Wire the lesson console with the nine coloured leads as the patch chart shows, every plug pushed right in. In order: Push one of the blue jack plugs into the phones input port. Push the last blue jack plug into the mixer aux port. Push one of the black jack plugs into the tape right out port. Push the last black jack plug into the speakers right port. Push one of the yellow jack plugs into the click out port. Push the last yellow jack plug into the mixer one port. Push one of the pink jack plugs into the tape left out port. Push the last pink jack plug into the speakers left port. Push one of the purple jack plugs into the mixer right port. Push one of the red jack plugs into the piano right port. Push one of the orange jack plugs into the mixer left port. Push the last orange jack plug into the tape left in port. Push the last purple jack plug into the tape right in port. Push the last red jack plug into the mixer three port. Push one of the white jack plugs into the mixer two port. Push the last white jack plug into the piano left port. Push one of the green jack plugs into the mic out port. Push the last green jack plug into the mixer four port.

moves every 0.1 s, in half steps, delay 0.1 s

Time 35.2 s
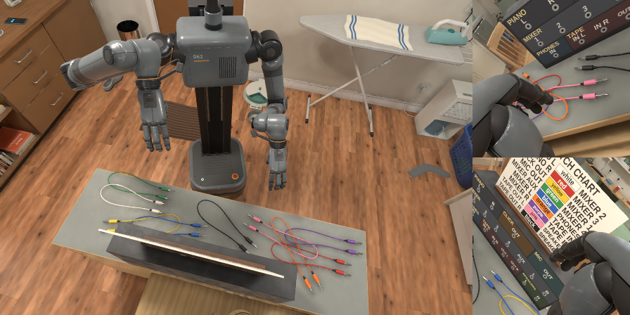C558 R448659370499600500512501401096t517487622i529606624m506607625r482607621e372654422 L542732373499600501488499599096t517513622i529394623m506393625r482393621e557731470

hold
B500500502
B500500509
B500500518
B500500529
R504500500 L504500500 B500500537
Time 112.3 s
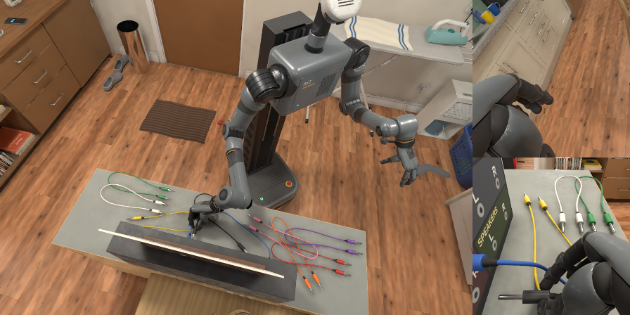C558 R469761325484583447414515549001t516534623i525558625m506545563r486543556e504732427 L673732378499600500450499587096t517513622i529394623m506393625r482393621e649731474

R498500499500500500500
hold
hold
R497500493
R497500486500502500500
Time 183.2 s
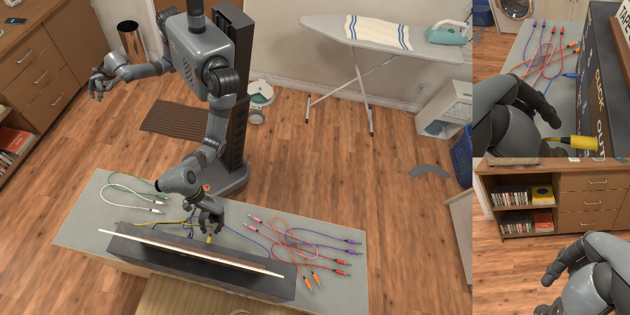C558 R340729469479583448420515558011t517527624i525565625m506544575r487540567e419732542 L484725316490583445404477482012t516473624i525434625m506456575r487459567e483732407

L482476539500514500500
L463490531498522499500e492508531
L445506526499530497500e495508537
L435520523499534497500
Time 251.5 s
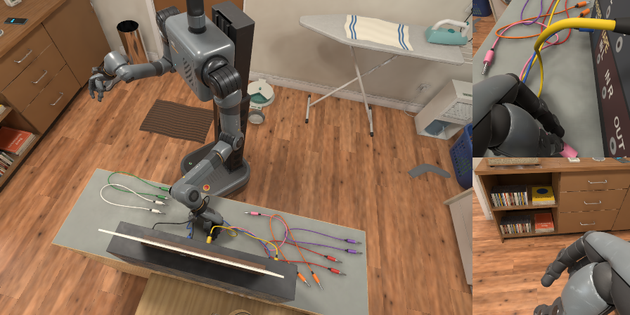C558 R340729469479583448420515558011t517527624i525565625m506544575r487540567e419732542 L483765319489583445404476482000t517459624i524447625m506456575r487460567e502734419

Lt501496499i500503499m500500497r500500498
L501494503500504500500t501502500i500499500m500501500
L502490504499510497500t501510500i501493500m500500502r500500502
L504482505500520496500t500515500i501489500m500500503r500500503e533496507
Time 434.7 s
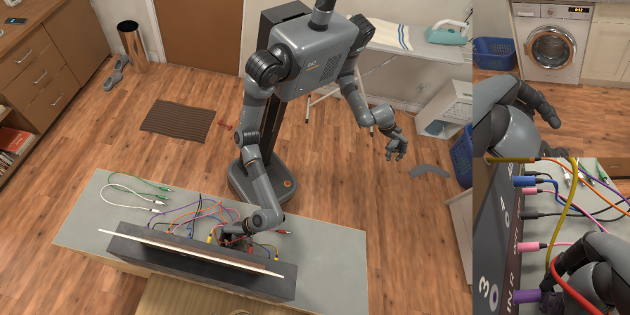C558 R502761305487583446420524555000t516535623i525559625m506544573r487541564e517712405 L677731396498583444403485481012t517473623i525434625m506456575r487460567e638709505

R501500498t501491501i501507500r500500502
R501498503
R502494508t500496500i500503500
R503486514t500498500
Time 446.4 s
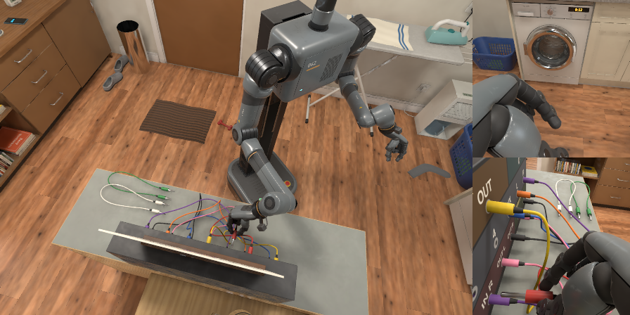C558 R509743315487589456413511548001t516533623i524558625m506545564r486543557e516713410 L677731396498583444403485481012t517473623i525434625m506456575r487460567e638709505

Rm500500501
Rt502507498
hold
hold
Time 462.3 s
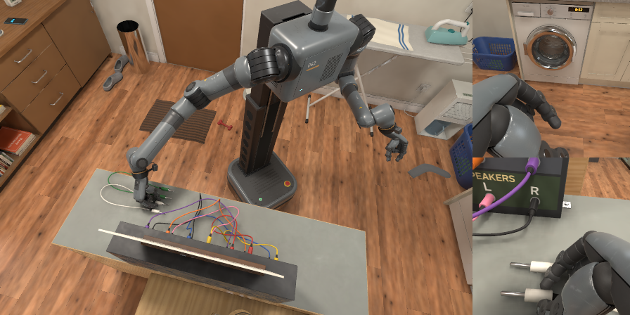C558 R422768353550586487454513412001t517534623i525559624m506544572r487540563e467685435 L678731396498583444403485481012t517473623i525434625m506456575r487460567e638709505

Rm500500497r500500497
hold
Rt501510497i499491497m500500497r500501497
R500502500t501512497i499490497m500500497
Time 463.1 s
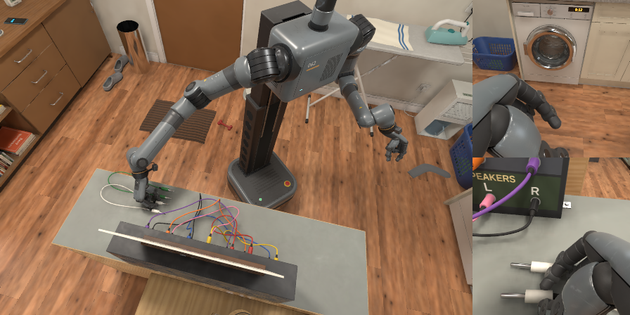C558 R422768353550586487454513412000t516534623i525558624m506544564r487542557e467685435 L678731396498583444403485481012t517473623i525434625m506456575r487460567e638709505

R500500500t502509498i499492498
R502496501t502507498i499493498
R502488501500502500500t502504499i500496499
R506472502500504500500m500500501r500500501
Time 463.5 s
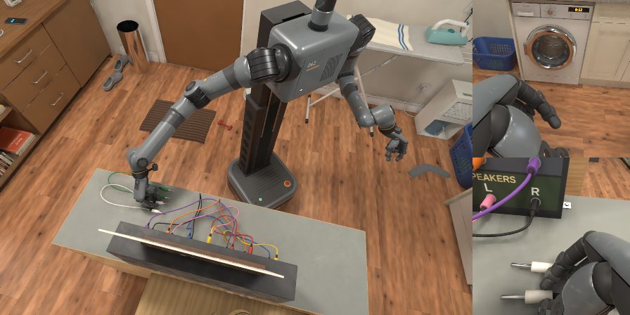C558 R422767353549586487454514412001t516534623i525559624m506545563r486543556e467685437 L677731396498583444403485481012t517473623i525434625m506456575r487460567e638709505

R511458502500504500500
R525448502499508502500t502506499i500494498
R540446500499512502500
R562450500500516500500t501507498
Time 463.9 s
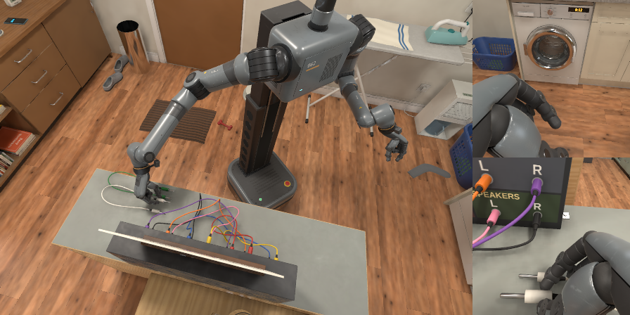C558 R427757353548586484449513415002t517534623i525559625m506545564r486543557e467680449 L677731396498583444403485481012t517473623i525434625m506456575r487460567e638709505

R580454497498520499500t501508498i499492498e544510571
R593456496498524499500t502510497i499491497e569538566
R600458493500526500500t502511497i499489496m500500499r500500499e576542556
R602464489500526500500t503512496i499488495e570536543
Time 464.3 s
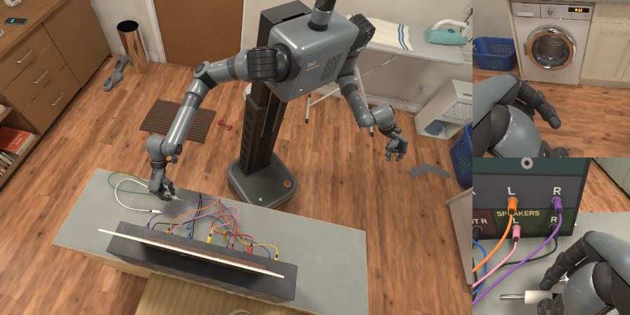C558 R443749353546586478437514423001t516534623i525558625m506545564r486543557e475682460 L677731396498583444403485481012t517473623i525434625m506456575r487460567e638709505

R602472485498526499500t503514496i499487495e570536531
R603480481498526499500e580548516
R604488479500528500500e594556501
R605490477500528500500t504513496e587548494
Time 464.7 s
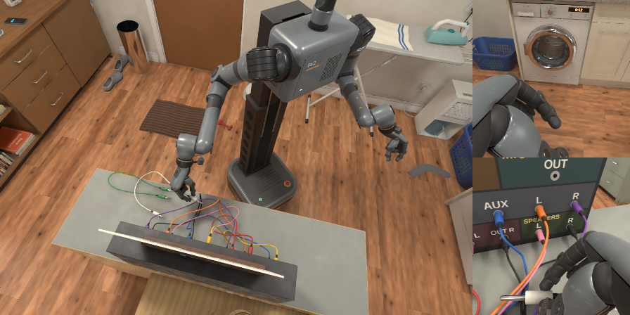C558 R468743349540586468422514439000t515535623i524558625m506545563r486543556e497694467 L677731396498583444403485481012t517473623i525434625m506456575r487460567e638709505

R604490474499528502500e561530494
R602492475499528502500e536520492
R598492473499528502500e520518484
R592492469500530500500e507522471
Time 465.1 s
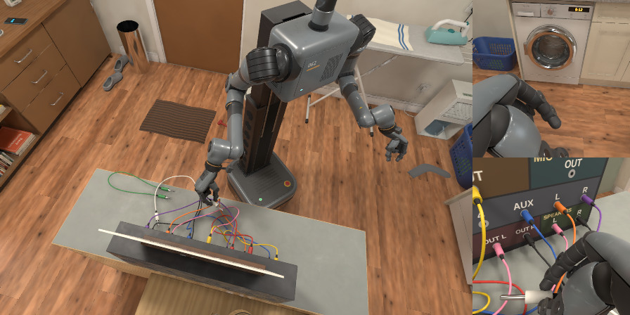C558 R491741344532586460411513456000t516535623i524558625m506545563r486543556e507700465 L678731396498583444403485481012t517473623i525434625m506456575r487460567e638709505

R585494464498534499500e496526455
R578498460498536499500e496532440
R572500458500536500500e501536425
R570500457500536500500e506538413
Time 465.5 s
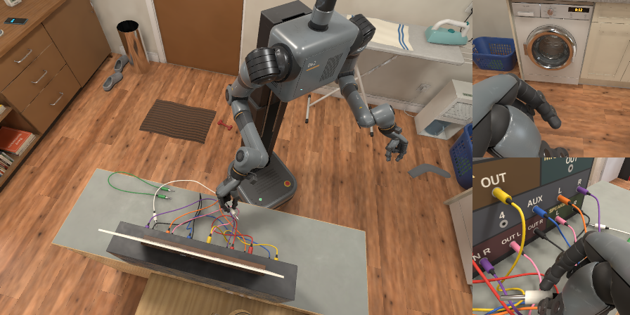C558 R507740336521586453403513481000t516535623i524558625m506545563r486543556e507706452 L677731396498583444403485481012t517473623i525434625m506456575r487460567e638709505

R569498456500536500500e509534408
R560498462500530500500e510524414
R544498472500522500500t504511497i499489496e507516433
R523500486500512500500t504506498i500493497e505508463
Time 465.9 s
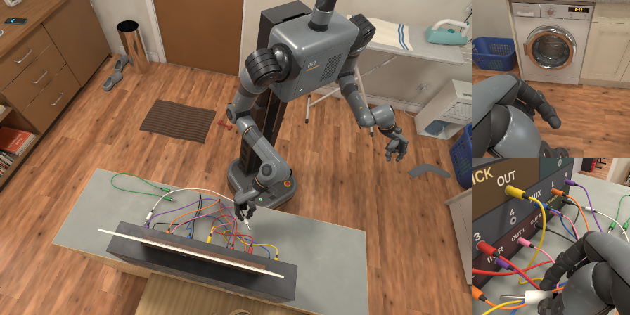C558 R520739328510586450401513503000t516535623i524558625m506545563r486543556e509712435 L678731396498583444403485481012t517473623i525434625m506456575r487460567e638709505

Rt504505499i500495498e501502487
Rm500500501r500500501
R500500500t502506498
hold
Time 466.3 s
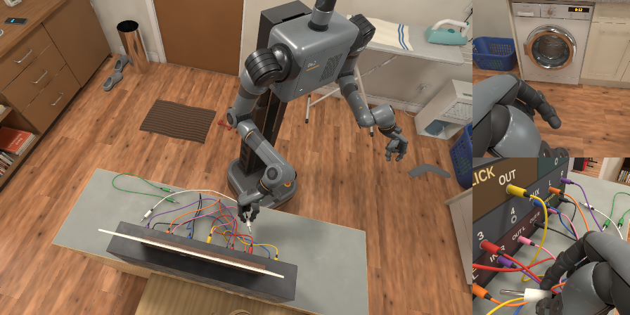C558 R520739328509586450401513505001t518534624i525559624m506545564r486543557e509712433 L677731396498583444403485481012t517473623i525434625m506456575r487460567e638709505

R508500495500504500500e501502487
R518500488501512498500e503504466
R526504474501520498500e517508444
R531508463502526501500e541510433
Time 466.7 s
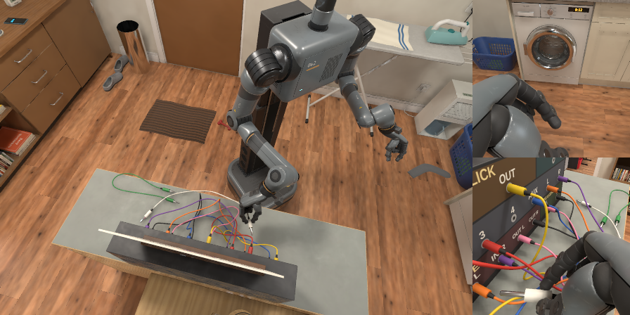C558 R523740325505586449402514513001t517534623i525559624m506545564r486543557e510713427 L677731396498583444403485481012t517473623i525434625m506456575r487460567e638709505

R529510459502530501500e553508432
R523510457503530499500
R516510460503528499500
R512510463503526499500
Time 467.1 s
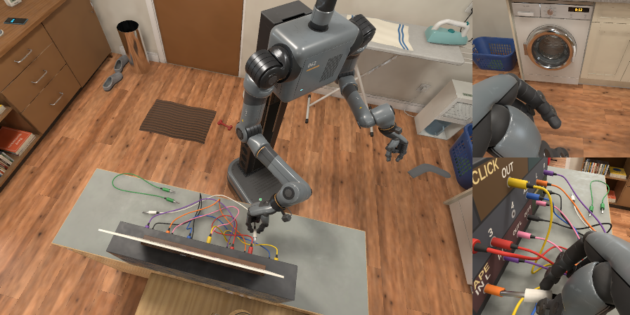C558 R528742316494587451407513534001t517534623i525559624m506545564r486543557e522714413 L678731396498583444403485481012t517473623i525434625m506456575r487460567e638709505

R508510469503522499500e545492455
R507508478502516501500
R505504489502508501500
R502500497500504500500
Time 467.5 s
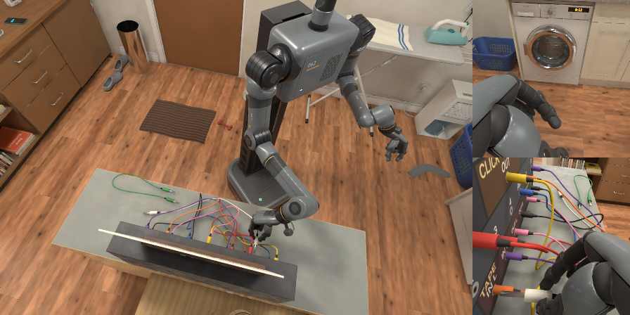C558 R529744311488588454412512545001t517534623i525559624m506545564r486543557e528713406 L678731396498583444403485481012t517473623i525434625m506456575r487460567e638709505

hold
hold
hold
R498500492
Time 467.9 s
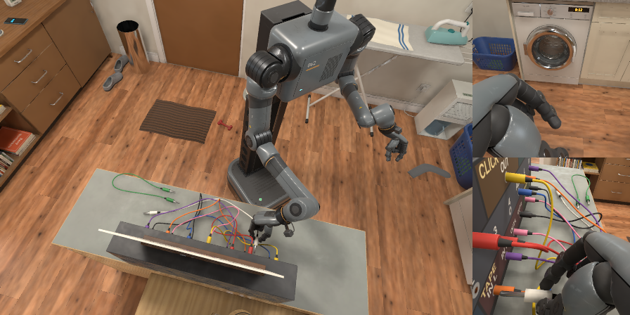C558 R529743311488588454412512546001t517534623i525559624m506545564r486543557e529712405 L677731396498583444403485481012t517473623i525434625m506456575r487460567e638709505

R495500485503500499500
R495498478503502499500t501505499m500500501
R495496475503502499500
R494498477
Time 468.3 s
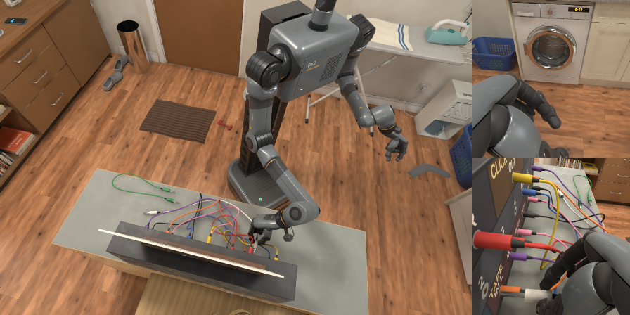C558 R528743307488588455413512547001t517534623i525559624m506545565r486543557e530712402 L677731396498583444403485481012t517473623i525434625m506456575r487460567e638709505

R495498482
R499500487t501506498
R499498490
hold
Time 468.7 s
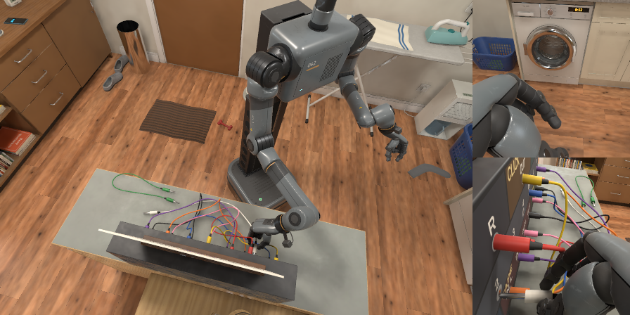C558 R527743303488589456413512547001t516534623i525559625m506545565r486543557e530710398 L677731396498583444403485481012t517473623i525434625m506456575r487460567e638709505

hold
Rt502507499i500493498m500500499
Rt502508498i499491497
R500500500t502511497i499489496
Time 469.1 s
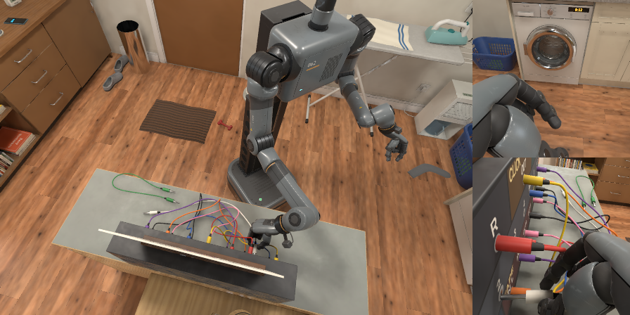C558 R527743303488589455413512547000t516535623i525559625m506545565r486543557e530710398 L677731396498583444403485481012t517473623i525434625m506456575r487460567e638709505

R503500507t502512496i499487495m500500499r500500499
R503500514t502510497i499489496
R504500519t503506499i500494498
R504500519t503505499
